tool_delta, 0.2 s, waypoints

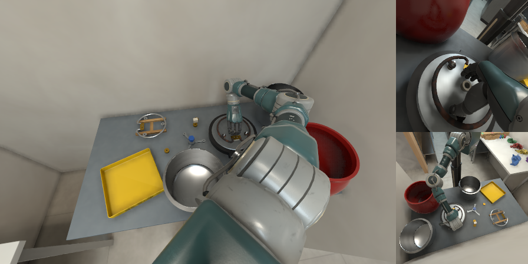R 209 657 480, 10 99 1, 5 0 -100, 78, tips 15 0 125, 21 93 125, 4 93 125, -12 94 122, -28 95 107. Base. Head -48 56. Camera 733, 0 83 56, 100 0 0

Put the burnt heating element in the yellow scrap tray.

R499498503500500500518t500487498i500510499m500513500r500511500l500510495 B500500500 E500500
